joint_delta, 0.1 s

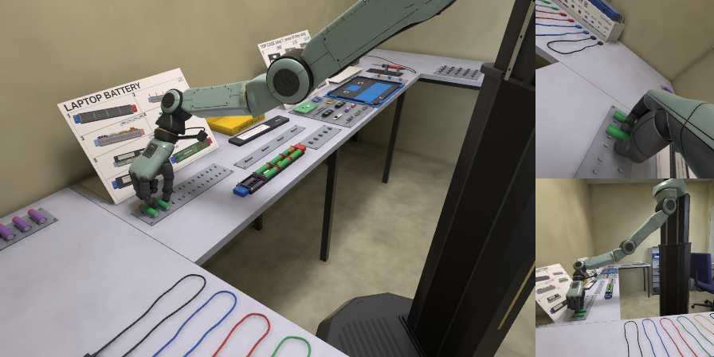R joints 33 44 34 38 -71 -86, 689 -250 783, 1 1 -100, 74 67 1, 8, tips 20 36 149, 21 75 150, 8 52 90, -13 49 80. Torso joints 673. Base. Camera 509 555 1334, -13 -84 -54, -99 16 -2

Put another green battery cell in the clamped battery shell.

R500503492501505496499t500501500i500500500m500499500r500500499 B500500500
